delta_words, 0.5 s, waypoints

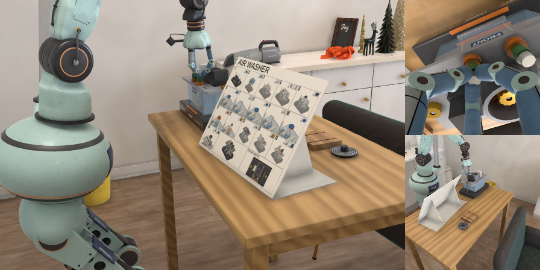R -26 308 1510, 2 100 7, 54 -7 84, 7, tips 0 -9 145, 11 6 145, -12 7 145. Base. Camera 496, -1 34 94, 100 4 0

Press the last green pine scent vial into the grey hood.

R up 2 tipaway 0 open 9t500495500i504503500m495503500 B500500500
